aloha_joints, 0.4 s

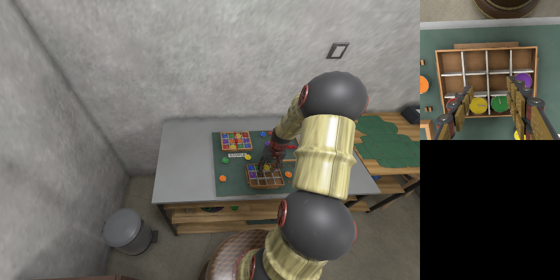R joints 34 16 35 101 1 28 -20, 438 -274 82, 0 1 -100, 27 96 1, 52. Torso joints 236. Base. Camera 48 165 943, 60 -20 -77, -31 -95 0
[0.599, 0.279, 0.619, 1.765, 0.019, 0.482, -0.347, 0.40, 0.236, 0.000, 0.000, 0.000]

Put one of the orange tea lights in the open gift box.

[0.768, 0.354, 0.593, 1.670, 0.005, 0.526, -0.502, 0.40, 0.236, 0.000, 0.000, 0.000]
